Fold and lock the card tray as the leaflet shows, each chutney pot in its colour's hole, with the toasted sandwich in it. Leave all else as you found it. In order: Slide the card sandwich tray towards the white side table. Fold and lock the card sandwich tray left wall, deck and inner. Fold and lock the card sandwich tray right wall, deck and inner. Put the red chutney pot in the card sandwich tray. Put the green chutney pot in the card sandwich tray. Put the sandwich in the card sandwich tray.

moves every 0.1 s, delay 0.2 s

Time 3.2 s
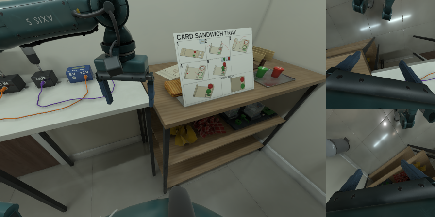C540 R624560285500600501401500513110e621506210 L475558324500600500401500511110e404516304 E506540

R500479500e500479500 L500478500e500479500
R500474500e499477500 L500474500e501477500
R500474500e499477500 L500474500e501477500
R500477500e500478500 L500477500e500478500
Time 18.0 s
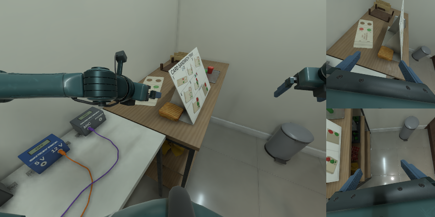C540 R616566341523585547594493466110e628520244 L481567353528557577594500466110e392534300 E506540

R500525500e500523500 L500524500e500523500
R500523500e500523500 L500523500e500523500
R500517500e500520500 L500518500e500520500
R500509500e500512500 L500509500
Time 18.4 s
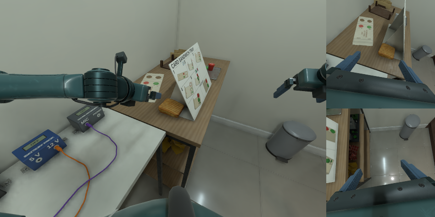C540 R616567341524585547594493466110e628519244 L481568353528557577594500466110e392533300 E506540

hold
hold
hold
hold
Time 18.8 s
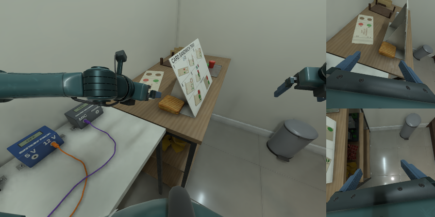C540 R616566341523585547594493466110e628521244 L481567353528557577594500466110e392534300 E506540

L496505514500499500496
R500500500 L492510530500497500500
L488515546500495500500
L487516554501494500500e509507508
L485517558501494500500e511505509
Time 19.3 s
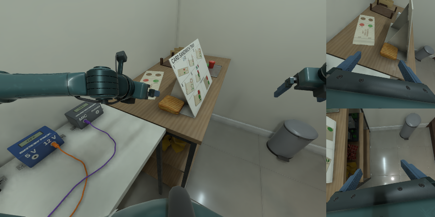C540 R616566341523585547594493466110e628521244 L480569359526557578595500468106e392535301 E506540

L485517558501494499500
L484518558500494499500
L485518558501494500500
L487522557501494500500e525510516
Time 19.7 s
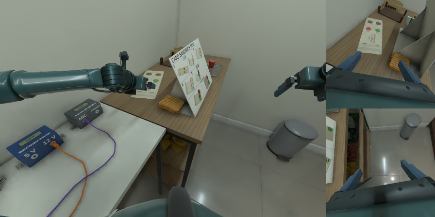C540 R616565341523585547594493466110e627520244 L474575382520557580597500476106e397538304 E506540

L491527553501495500500e528512515
L496535545e531516515
L501541536500499500500
L503537527
